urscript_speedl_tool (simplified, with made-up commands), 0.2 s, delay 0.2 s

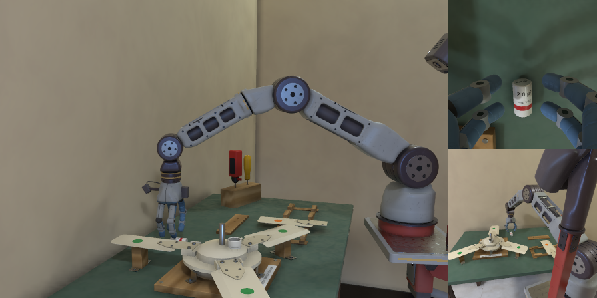R -155 413 1294, 0 100 1, 24 -1 97, 43, tips 18 -30 146, 18 30 146, -18 29 146, -18 -29 146. Base. Camera 1264, 0 13 99, 100 0 0

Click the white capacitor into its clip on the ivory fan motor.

speedl(in_tool([0.001, 0.000, 0.050, 0.00, 0.00, 0.00]), a=5)
rq_move(171)
set_thumb([0.000, -0.005, 0.004])
set_index([0.000, 0.010, 0.002])
set_middle([0.000, 0.015, 0.002])
set_ring([0.000, -0.010, 0.002])
set_base([0.000, 0.000, 0.00])
